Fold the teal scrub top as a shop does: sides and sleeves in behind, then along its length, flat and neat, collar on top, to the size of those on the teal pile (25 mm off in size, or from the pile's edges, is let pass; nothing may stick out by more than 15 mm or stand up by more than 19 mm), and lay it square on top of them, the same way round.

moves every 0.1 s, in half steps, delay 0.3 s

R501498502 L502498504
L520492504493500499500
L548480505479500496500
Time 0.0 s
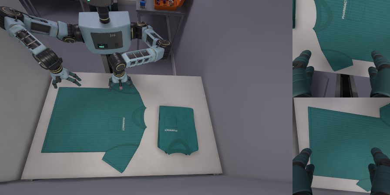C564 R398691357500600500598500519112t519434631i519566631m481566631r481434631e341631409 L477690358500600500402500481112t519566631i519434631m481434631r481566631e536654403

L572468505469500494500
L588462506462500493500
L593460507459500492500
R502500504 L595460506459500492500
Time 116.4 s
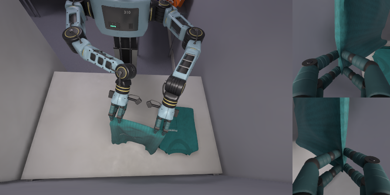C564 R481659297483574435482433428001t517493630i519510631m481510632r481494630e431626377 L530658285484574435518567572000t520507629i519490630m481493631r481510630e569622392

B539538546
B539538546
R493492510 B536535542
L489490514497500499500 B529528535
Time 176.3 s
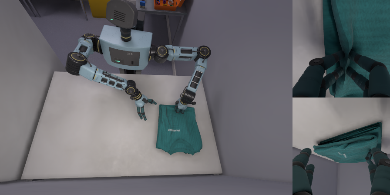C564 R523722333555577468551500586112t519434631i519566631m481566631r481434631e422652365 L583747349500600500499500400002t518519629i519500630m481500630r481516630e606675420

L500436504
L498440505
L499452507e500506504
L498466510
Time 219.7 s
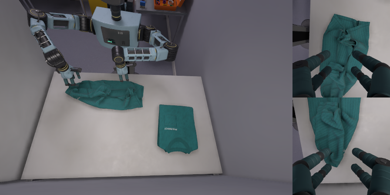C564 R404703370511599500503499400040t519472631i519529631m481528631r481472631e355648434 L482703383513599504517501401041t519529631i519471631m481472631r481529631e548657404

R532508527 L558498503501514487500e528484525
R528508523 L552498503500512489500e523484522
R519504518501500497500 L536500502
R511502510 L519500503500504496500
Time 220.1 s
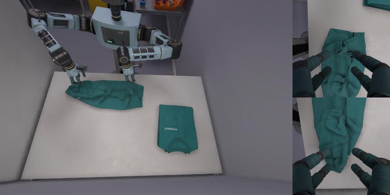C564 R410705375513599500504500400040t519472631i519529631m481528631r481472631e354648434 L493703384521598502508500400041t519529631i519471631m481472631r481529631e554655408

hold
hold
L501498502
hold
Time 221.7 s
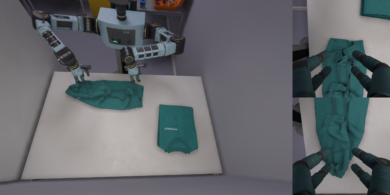C564 R415706376514599501505500400040t519472631i519529631m481528631r481472631e358652436 L500703384525597502505500400041t519529631i519471631m481472631r481529631e557652413

R466500507 L466500493 B499505508
R480500505 L480498496
R491498504501502502500
hold
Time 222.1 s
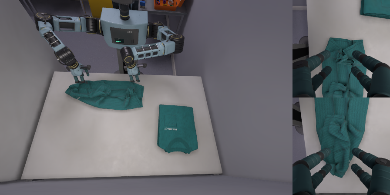C564 R414706376515599500504500400040t519472631i519529631m481528631r481472631e359655437 L499703384524597501504500400041t519529631i519471631m481472631r481529631e555651414

hold
L502500504
hold
hold
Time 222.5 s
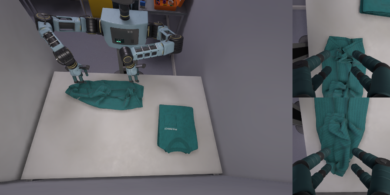C564 R412706376514599501504500400040t519472631i519529631m481528631r481472631e359656438 L497703383524597501504500400041t519529631i519471631m481472631r481529631e554651414

hold
R498506505498492501500t500498500i500502500m500502500r500498500 L502508505501506502500t500501500i500499500m500498500r500502500
R493512510499484503500 L504516509502510504500
R489518514499478503500 L505524511502516504500
R488522516497472503500 L506530513501520506500i500499500
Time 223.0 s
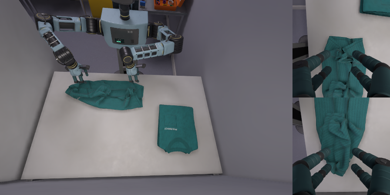C564 R412706376514599501504500400040t519472631i519529631m481528631r481472631e359656438 L497703383524597501504500400041t519529631i519471631m481472631r481529631e555652414

R486526517497468503500 L507536515501522508500
R484530518497464503500 L507540516503526507500
R480532520498462505500 L507542516503526507500
R479534521498460505500 L506544517503528507500
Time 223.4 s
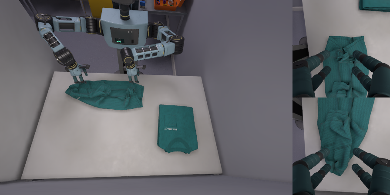C564 R410709378513599501516499401044t519470631i519530631m481530631r481470631e357658439 L498708385522598500495501400043t519530631i519471631m481470631r481530631e558654414

R479536522498458505500 L506548519504530509500
R478536523497456503500 L506548519504532509500
R478538525495454504500 L506550519504532509500
R478538523496454506500 L506550519502532510500
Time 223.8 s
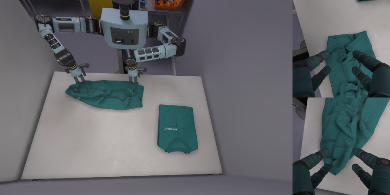C564 R407715381510599502537499407044t519470631i519530631m481530631r481470631e355662441 L498715387517598498480502402043t519530631i519470631m481470631r481530631e561658414

R478538523496454506500 L507552521502532510500
R478538523496456506500 L507550521504532509500
R478536523496456506500 L508550518504532509500
R478536523498458505500 L508548518504530509500
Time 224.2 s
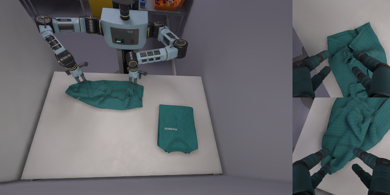C564 R403721384507600502560498420044t519470631i519530631m481530631r481470631e352666445 L499723390512599498462502408043t519530631i519470631m481470631r481530631e566663415

R479534522498458505500 L508546518504530509500
R481532522497460503500 L507544516502528510500
R482530519497464503500 L505540515501526508500
R484528518497468503500 L505538515501524508500
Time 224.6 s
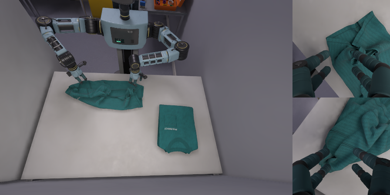C564 R399727388503600502578498437044t519470631i519530631m481530631r481470631e350670448 L500731393507600498446502416043t519530631i519470631m481470631r481530631e570668416

R485526515497470503500 L504532514502520505500
R489520514497474503500 L505528511502518505500
R493514510 L504518509
hold
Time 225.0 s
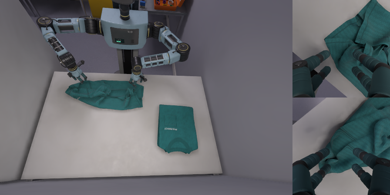C564 R396732391501600501589499454044t519470631i519530631m481530631r481470631e349674452 L500738395502600499434500425043t519530631i519470631m481470631r481530631e572671417

hold
hold
L501500502
hold
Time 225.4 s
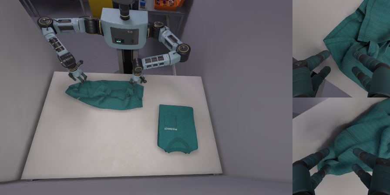C564 R394735392500600500593500463044t519470631i519530631m481530631r481470631e349675453 L501741396500600500430500429043t519530631i519470631m481470631r481530631e573673417

hold
hold
L500500500
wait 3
R499498498500512500500 L501500497500498500500
R498500496500526500500 L504498494500494500500
R499500492500536500500 L504498489500490500500
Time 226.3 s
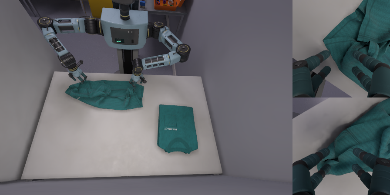C564 R394735392500600500593500462044t519470631i519530631m481530631r481470631e349675453 L501741396500600500430500429043t519530631i519470631m481470631r481530631e573673417

R499502492500540500500 L503498488500488500500
R498502490500542500500 L504498485500488500500
R498502490500542500500 L504496485500486500500e497490499
R498500490500542500500 L503496483498484501500e495490498
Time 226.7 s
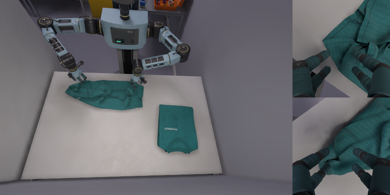C564 R394735391500600500587500450044t519470631i519530631m481530631r481470631e349675453 L501741394500600500432500427043t519530631i519470631m481470631r481530631e573673417

R499500492500542500500 L503496483498484501500e495492498
R498500490500542500500 L503496481500484500500e497500497
R498500490500542500500 L504496479500482500500
R498500490498542501500 L505498476500482500500
